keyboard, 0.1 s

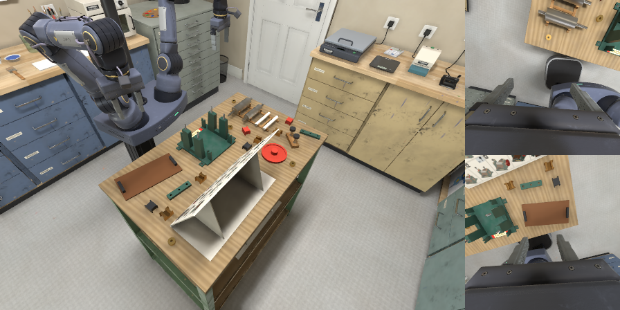R -304 445 580, 0 100 0, -78 0 -63, 54. L -44 469 1184, 0 100 0, -47 0 -88, 110. Base. Camera 777, 3 74 67, 100 -4 0

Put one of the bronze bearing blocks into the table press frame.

R> d7 f15 s15 e6 x2
